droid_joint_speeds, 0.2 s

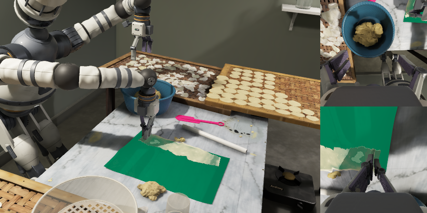R joints 119 -4 76 47 102 82 -38, 538 13 743, 3 0 -100, -100 4 -3, 2. L joints 155 46 79 96 -61 -105 51, 403 227 974, 0 0 -100, 0 -100 0, 120. Torso joints 361. Camera 915 -886 1369, -30 83 -46, 92 37 7

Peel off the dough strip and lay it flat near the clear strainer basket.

[0.26, 0.11, -0.03, 0.33, -0.17, -0.15, 0.31, 1.00, 0.00, -0.01, 0.00, -0.01, 0.00, 0.00, 0.00, 0.00, 0.000]
